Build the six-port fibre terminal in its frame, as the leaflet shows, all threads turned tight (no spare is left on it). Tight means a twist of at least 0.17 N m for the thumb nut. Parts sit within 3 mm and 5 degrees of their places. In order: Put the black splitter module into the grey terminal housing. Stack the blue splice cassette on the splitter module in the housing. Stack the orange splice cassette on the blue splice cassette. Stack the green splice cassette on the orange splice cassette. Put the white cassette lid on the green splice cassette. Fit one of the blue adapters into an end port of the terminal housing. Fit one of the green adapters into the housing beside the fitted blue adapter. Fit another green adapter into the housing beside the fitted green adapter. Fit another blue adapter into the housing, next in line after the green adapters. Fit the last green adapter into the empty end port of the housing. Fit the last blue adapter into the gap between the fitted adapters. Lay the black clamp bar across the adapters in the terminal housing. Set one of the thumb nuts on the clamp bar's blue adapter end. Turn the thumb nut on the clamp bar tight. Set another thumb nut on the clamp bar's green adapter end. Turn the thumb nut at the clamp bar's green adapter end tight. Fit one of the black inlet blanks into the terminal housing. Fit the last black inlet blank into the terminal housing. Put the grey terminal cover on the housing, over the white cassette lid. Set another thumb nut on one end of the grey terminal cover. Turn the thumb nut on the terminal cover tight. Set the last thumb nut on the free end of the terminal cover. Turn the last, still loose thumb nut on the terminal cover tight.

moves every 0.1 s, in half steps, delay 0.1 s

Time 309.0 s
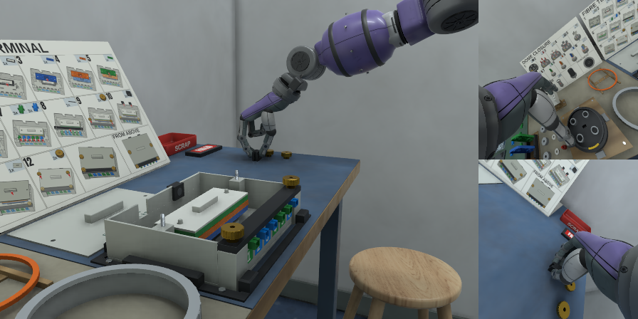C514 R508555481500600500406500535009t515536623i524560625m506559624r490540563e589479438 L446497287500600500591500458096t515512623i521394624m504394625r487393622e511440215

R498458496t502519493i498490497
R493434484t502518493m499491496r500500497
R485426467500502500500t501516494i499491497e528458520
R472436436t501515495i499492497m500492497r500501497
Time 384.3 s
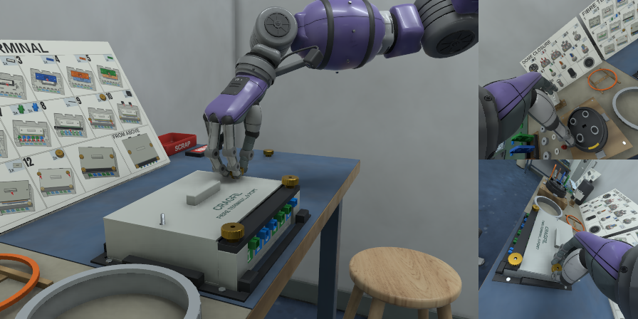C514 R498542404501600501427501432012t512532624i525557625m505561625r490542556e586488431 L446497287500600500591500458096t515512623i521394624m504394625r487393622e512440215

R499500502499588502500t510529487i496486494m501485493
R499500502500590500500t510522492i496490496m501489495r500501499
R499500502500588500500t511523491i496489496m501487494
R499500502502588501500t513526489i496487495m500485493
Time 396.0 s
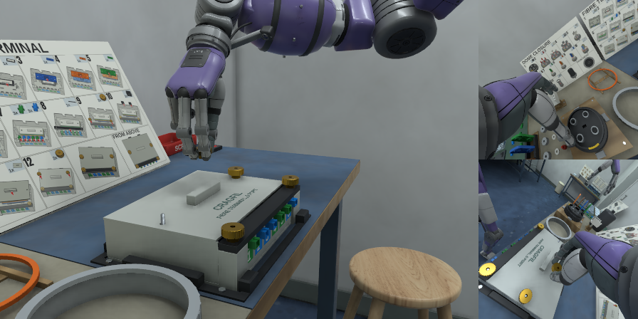C514 R486532390500600500471500404015t515531625i524560626m507562626r490543556e561488424 L446497287500600500591500458096t515512623i521394624m504394625r487393622e511440215

R481490435500460500500
R480492437500460500500
R481494438500460500500
R481498438500460500500t501510497
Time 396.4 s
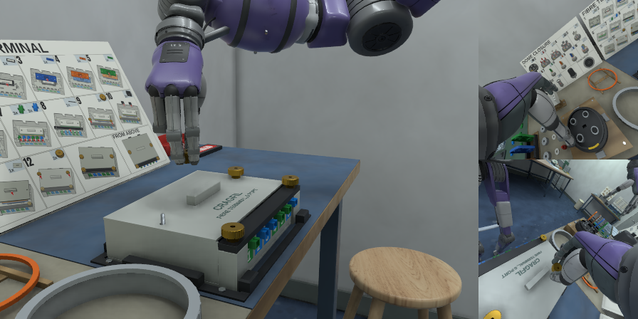C514 R482530377500600500500500400015t515531625i524560626m507562626r490543556e549487417 L446497287500600500591500458096t515512623i521394624m504394625r487393622e511440215

R482502436500460500500t501509497
R483512442500462500500t501510497
R485526449500466500500t501509498
R489538466500476500500t501510498
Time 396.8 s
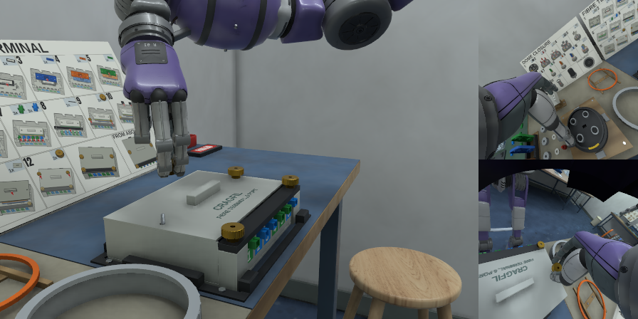C514 R478530364500600500528500404015t515531624i524560626m507562626r490543556e537484406 L446497287500600500591500458096t515512623i521394624m504394625r487393622e511440215

R494542482t501512497i499495499m500494498
R498532496500496500500t501513496i499494498m500493497
R502516501t501509498i499496499m500495498
hold
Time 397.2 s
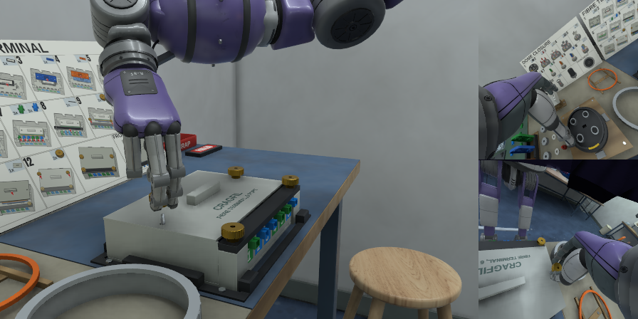C514 R477538360501600500538499408015t515531624i524560626m507562626r490543556e533484399 L446497287500600500591500458096t515512623i521394624m504394625r487393622e511440215

Rm499495498
hold
hold
hold
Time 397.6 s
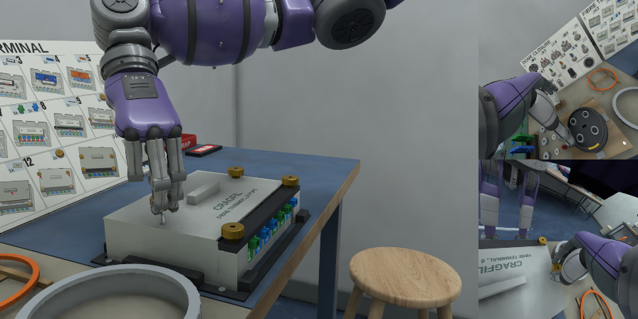C514 R477538360501600500539500408015t515531625i524560626m506562626r490543556e533484399 L446497287500600500591500458096t515512623i521394624m504394625r487393622e511440215

hold
R500500500
R500504500
R501506498
R501506498
R500506500
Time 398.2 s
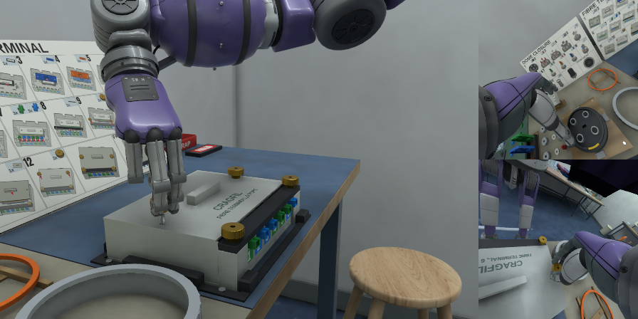C514 R477539360501600500539500408015t515531625i524560626m506562626r490543556e533484399 L446497287500600500591500458096t515512623i521394624m504394625r487393622e511440215

R500506500
R500508500
R500508500
R500510500
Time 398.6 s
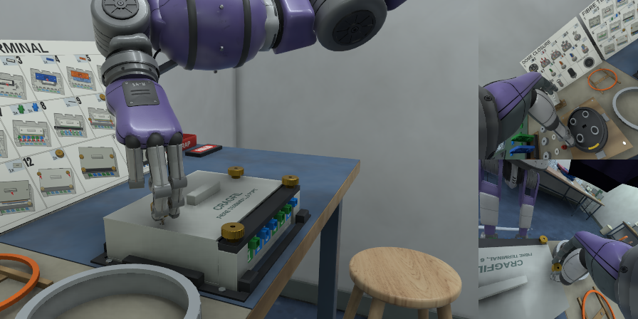C514 R477540360501600500539500408015t515531625i524560626m506562626r490543556e533485399 L446497287500600500591500458096t515512623i521394624m504394625r487393622e511440215

R500508500
R500506500
R500504500
hold
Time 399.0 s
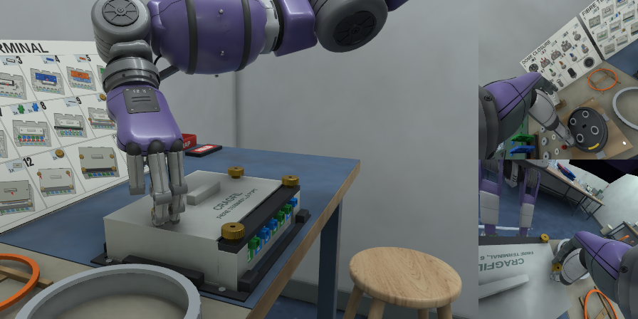C514 R477542360501600500539500408015t515531625i524560626m506562626r490543556e534485398 L446497287500600500591500458096t515512623i521394624m504394625r487393622e511440215

hold
R500502500500508500500t501512496i499495498m500494498
R498502499502524501500t501514496i499494498
R497502500502552501500m500493498
R499502502500584503500t501514496m500493497e570540550
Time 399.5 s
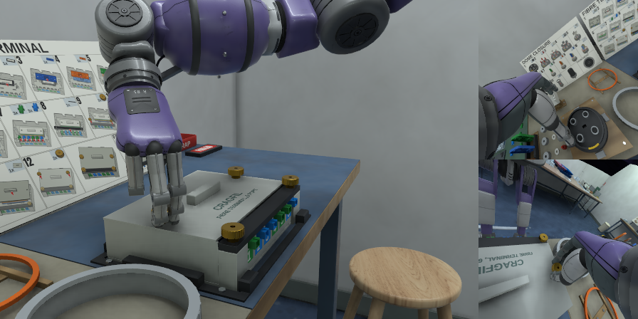C514 R477542360500600500532500405015t515531624i524560626m506562626r490543556e535486399 L446497287500600500591500458096t515512623i521394624m504394625r487393622e511440215

R499502502499610502500
R499502502499616502500
R499502502499618502500
R499502502499618502500
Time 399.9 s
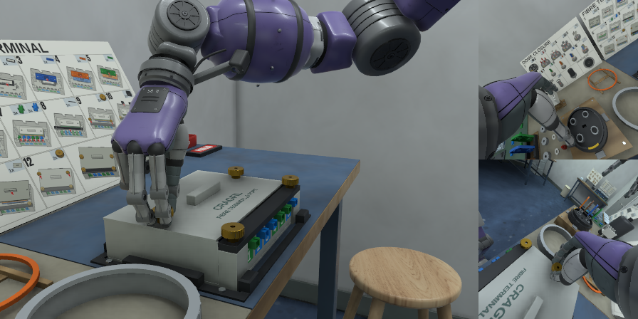C514 R477542360500600501466501406015t515531624i524560626m507562625r490543556e551495408 L447497287500600500591500458096t515512623i521394624m504394625r487393622e512440215

R499502502499618502500e566554466
R499502502500616500500
R499500502502618501500
R499502502502618501500e515542412
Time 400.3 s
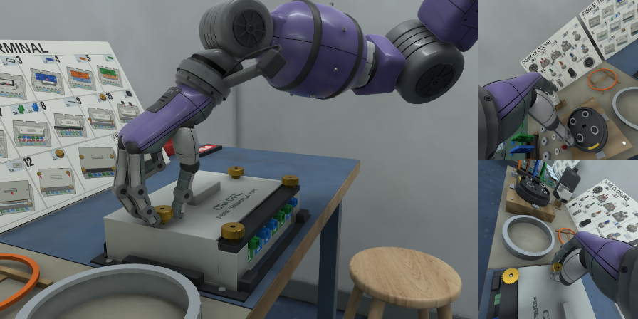C514 R477542360501600500408501460015t515531624i524560626m507562625r490543556e564505403 L447497287500600500591500458096t515512623i521394624m504394625r487393622e512440215

R499502502502618501500e497528409
R499500502502618501500
R499500502502606501500t501507498i499497499m499496499
R502500501503582500500t500501500i500501500m500500501e467496437
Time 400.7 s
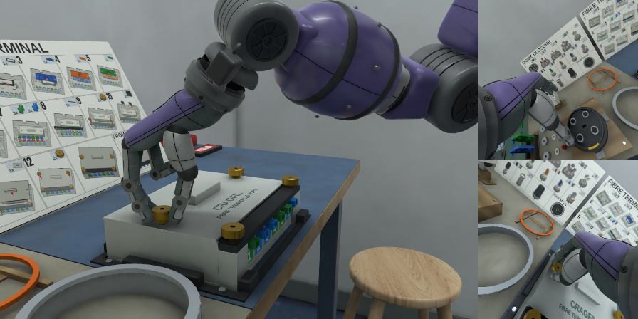C514 R477542360500600499409500541015t515531624i524560626m507562625r490543556e565512384 L446496287500600500591500458096t515512623i521394624m504394625r487393622e512440215

R502500501503546500500t500499500m500501500e470490483
R500498503503502500500t500499500i500502500m500501499
R500498503500456500500t500498500i500502500m500502499
R499498502500416500500t500498500i500503500m500503500
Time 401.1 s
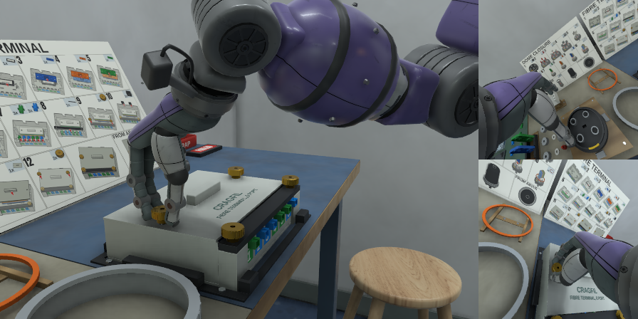C514 R477542360500600500428500569019t515529625i524562626m507563626r490543556e560511377 L446497287500600500591500458096t515512623i521394624m504394625r487393622e511440215

R500498500500392500500t500495500i500506500m500505500r500499504
R500498500500384500500t500497500m500503500r500498506
R502498501498380499500t500499500r500498507
R500498500497384500500r500499505
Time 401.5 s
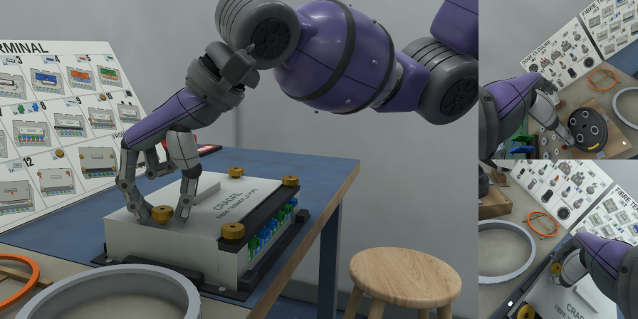C514 R477542360500600501400500508028t515525625i524567626m507568625r490542560e565509396 L446497287500600500591500458096t515512623i521394624m504394625r487393622e512440215

R499498502497382500500r500499503
R499498502497384500500m499500500r500500502
R499496502496384499500e439444527
R499496502496382499500
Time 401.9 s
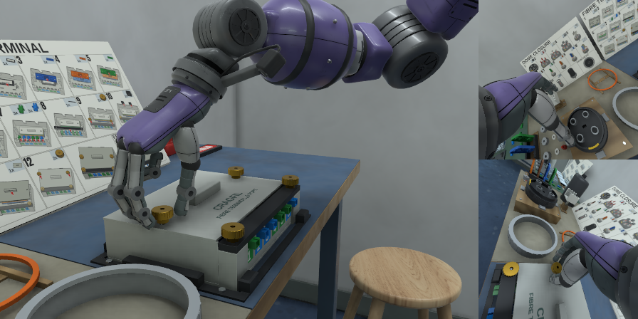C514 R477542360500600502425501434028t515525625i524568626m507568625r490540565e558497412 L446497287500600500591500458096t515512623i521394624m504394625r487393622e512440215

R498496499497384500500t500506500i499494500m500495500
R497498497497382500500
R497496497498396499500t500506500i500494500m500495500
R500496497498418499500t500506500i500499500m500500499
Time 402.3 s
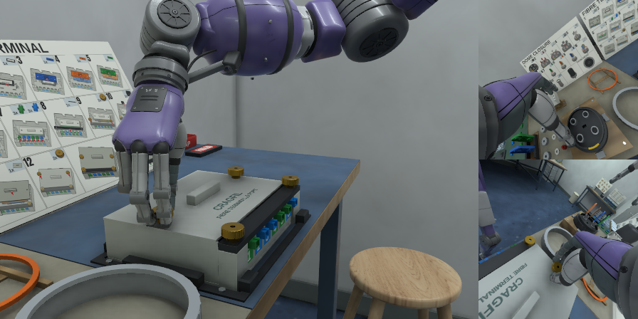C514 R477542360499600501498501400020t515529625i524564626m506565626r490541566e543488409 L446497287500600500591500458096t515512623i521394624m504394625r487393622e511440215

R501498498500458500500t500504499i500497499m500499499
R501498498500498500500t500508497i499494498m500497499r500500499
R498500499500544500500t501512496i499493498m500494499r500500497
R500500500500584500500t501510497i499495499m500496499
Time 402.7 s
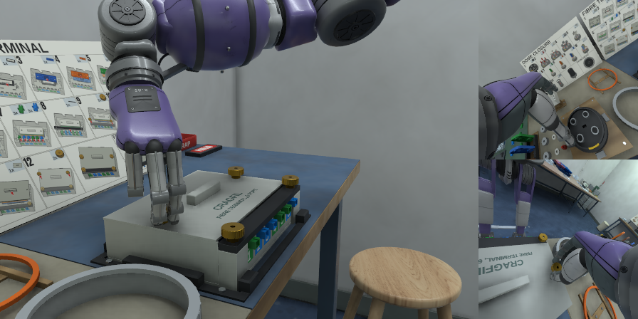C514 R477542360500600500532500405017t515531625i524563626m506563625r490541565e535483402 L446497287500600500591500458096t515512623i521394624m504394625r487393622e511440215

R500500500500610500500m500497499r500500497
R500500500500616500500t501510497i499495498r500500497
R500500500499618502500t501511497i499494498m500496498
R500500500499614502500t501512496i499493498m500495498r500501497
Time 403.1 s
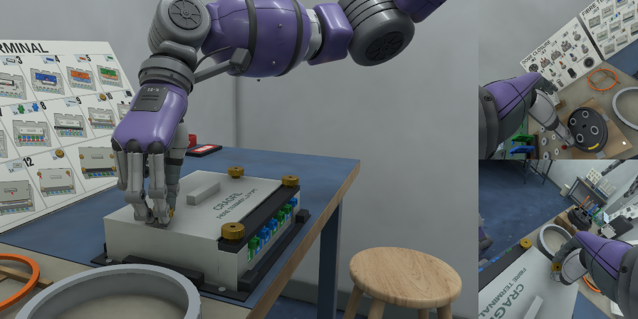C514 R477542360500600501465501406016t515531624i524562626m506562625r490541561e550491412 L447497287500600500591500458096t515512623i521394624m504394625r487393622e512440215

R498500499499616502500t501513496
R498500499500618500500r500501497
R498498499500616500500t502513496
R497498500500616500500r500501498
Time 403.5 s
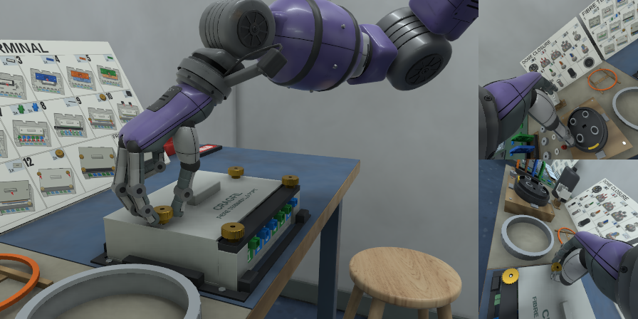C514 R477542360500600500408500461016t514531624i524562625m506562625r490542558e562501409 L446497287500600500591500458096t515512623i521394624m504394625r487393622e512440215

R497500500502618501500
R497500500503616500500
R499498502503606500500t501507498i499497499m500498499
R500498500503582500500t500501500i500501500m500501500
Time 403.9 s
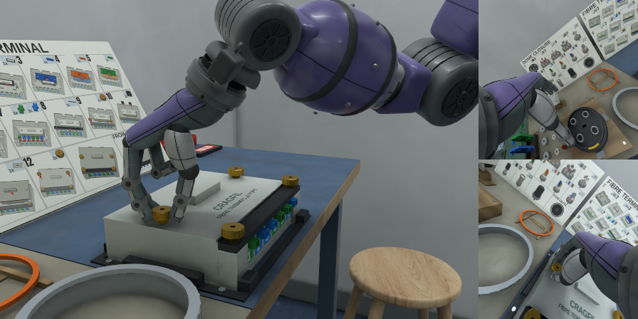C514 R477542360500600499408500540016t515531624i524561625m506562625r490543556e564510388 L447497287500600500591500458096t515512623i521394624m504394625r487393622e512440215

R500498500503544500500t500499500
R500500500501500498500i500502500m500502500e492498504
R500502500501454498500t500499500i500503500m500502500e508498550
R500502500501416498500t500498500i500504500m500503500
